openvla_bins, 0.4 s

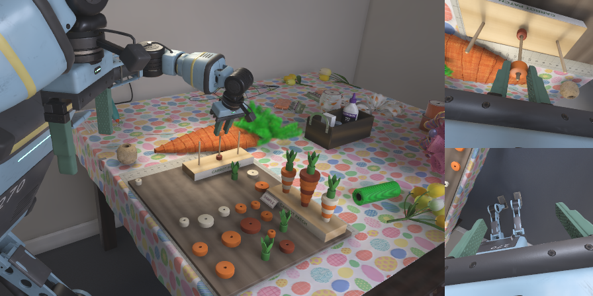R -187 -6 535, -5 89 46, -12 45 -88, 110. L -4 -58 1304, -26 68 69, -83 21 -52, 26. Base. Camera 704, 5 -89 -46

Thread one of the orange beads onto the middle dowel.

128 128 128 128 128 128 255 126 172 152 128 126 127 38 128 128 128
